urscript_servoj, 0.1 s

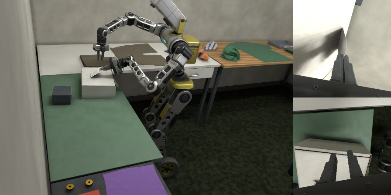R joints 105 25 -118 73 106 -74 -68, 551 -168 164, 5 -3 -100, -93 -36 -3, 23. L joints 38 16 -59 107 -10 -70 151, 542 3 156, 89 -18 -41, 42 1 91, 0. Torso joints 427. Base. Camera 646 1633 895, -23 -83 -50, -97 20 11
servoj([1.8317, 0.4393, -2.0560, 1.2723, 1.8563, -1.2840, -1.1892]) # right
rq_move(202) # right
servoj([0.6601, 0.2846, -1.0231, 1.8611, -0.1816, -1.2200, 2.6400]) # left
rq_move(254) # left
set_torso([0.427])
set_base([0.000, 0.000, 0.0000])

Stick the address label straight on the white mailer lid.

servoj([1.8143, 0.4055, -2.0321, 1.2357, 1.8293, -1.2850, -1.3302]) # right
servoj([0.6462, 0.2868, -1.0270, 1.8630, -0.1957, -1.2135, 2.6467]) # left
rq_move(246) # left
set_base([0.000, 0.000, -0.0001])
